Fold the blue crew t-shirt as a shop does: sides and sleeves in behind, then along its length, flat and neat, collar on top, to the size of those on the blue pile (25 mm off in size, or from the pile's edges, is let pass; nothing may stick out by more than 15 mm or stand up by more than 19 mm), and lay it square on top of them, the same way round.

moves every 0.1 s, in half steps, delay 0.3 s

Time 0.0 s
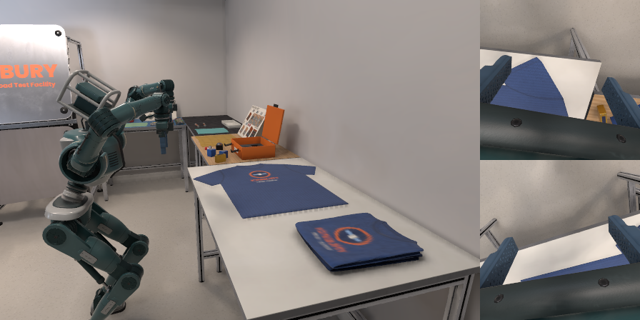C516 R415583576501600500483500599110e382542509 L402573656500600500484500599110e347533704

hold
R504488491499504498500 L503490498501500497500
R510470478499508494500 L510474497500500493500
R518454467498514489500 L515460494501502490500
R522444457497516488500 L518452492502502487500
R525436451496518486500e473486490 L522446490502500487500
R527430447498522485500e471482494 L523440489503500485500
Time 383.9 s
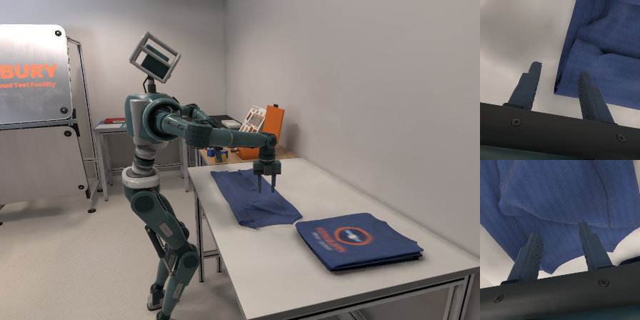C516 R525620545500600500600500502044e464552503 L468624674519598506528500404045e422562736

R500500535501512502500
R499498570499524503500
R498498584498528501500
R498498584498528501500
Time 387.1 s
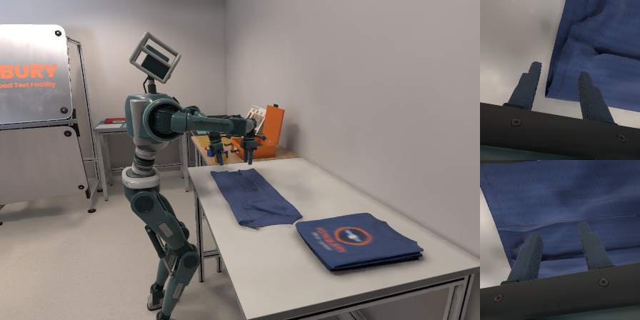C516 R508624657495600492543495410044e494560589 L469629671517599500529495404045e423565735

R482526561497512499500 L501512495497502502500
R484524556499510498500 L501512495e503500498
R490514534499506498500 L501506497498500501500
R497504511
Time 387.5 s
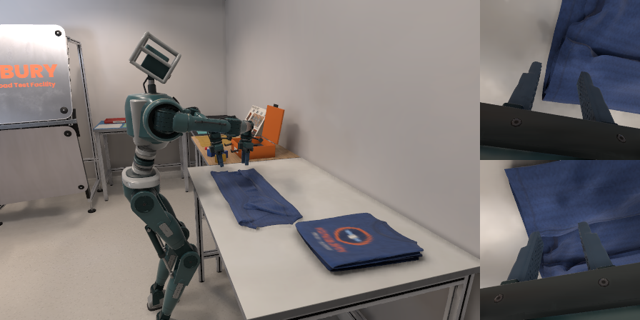C516 R504630672494599491533493406044e485564608 L470632669516599497528493404045e423567734

L500500500
hold
L500502500
R500504500 L500506500
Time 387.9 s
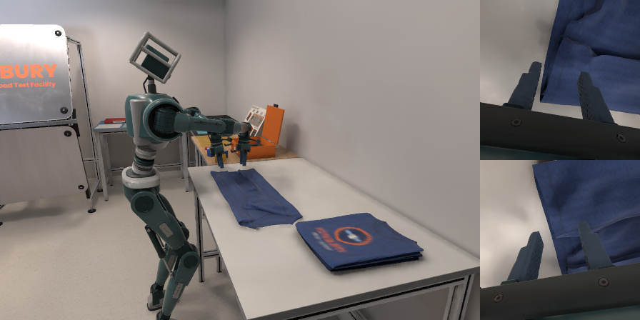C516 R502633678494599490529492405044e480565614 L470633669515599496528492404045e423567734

R502512499 L500512500
R502518499 L500516500
R501520497 L500518500
R501522497 L500522500
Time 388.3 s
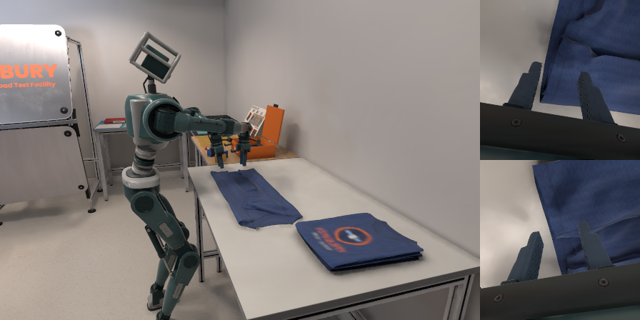C516 R502633678495599490529492405044e481565613 L470633669515599496528492404045e423567734

R502524496 L500524500
R502524499 L500522500
R501522497 L500520500
R501518497 L500518500
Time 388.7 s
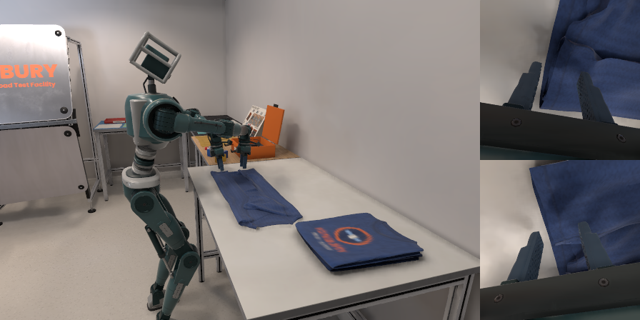C516 R502637678494599490529492405044e480567614 L470637669515599496528492404045e423569734

R502514499 L500514500
hold
R500502500
hold
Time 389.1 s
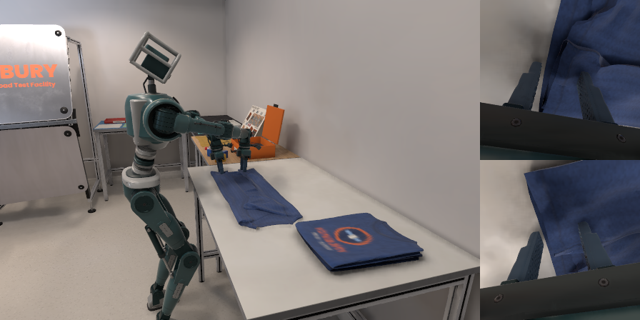C516 R503642677494599490529492405044e478570614 L470642669515599496528492404045e423572733

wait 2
R500502500500500500497 L500502500500500500497
hold
R500502500500500500497
L500504500500500500497
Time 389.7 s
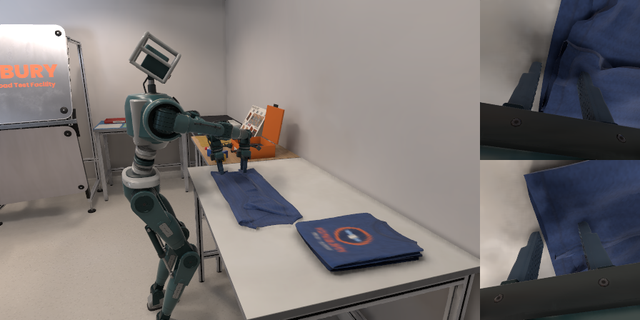C516 R503643677495599490529492405044e478570615 L470642669516599496528492404045e422572733

R500502500500500500497
L499502503503500501497
R500502500501500502497
L499504503500500500497
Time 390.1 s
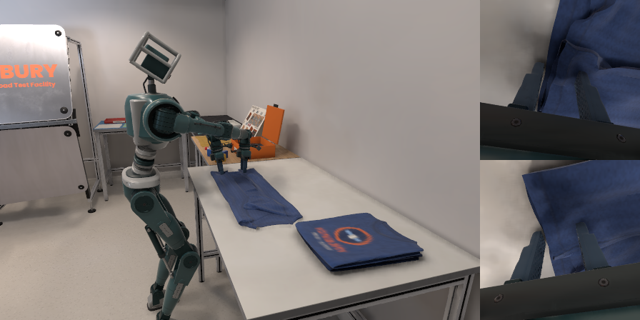C516 R503643677495599490529492405039e478570615 L470642668516599496528491404039e422572733

R501502502500500500497
L499504503501498502497
R498502501500500500497
L499504503502500499497
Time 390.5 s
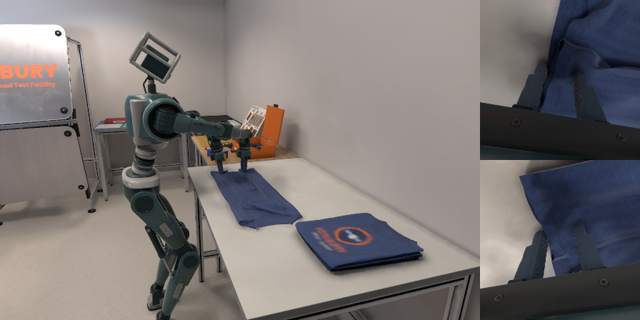C516 R503643677495599490529492405033e478570615 L470642668516599496528492404034e422572733

R500502500501500502497
L499504503501500502497
R501502502500500500497
L499504503501500502497
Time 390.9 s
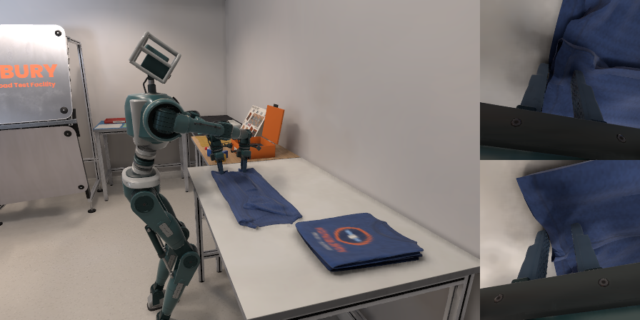C516 R503643677495599490529491405028e478570615 L470642668516599496528492404029e422572733

R500502500502500499497
R500504500 L499504503502500499497
R500504500500500500497
L499504503501500502497
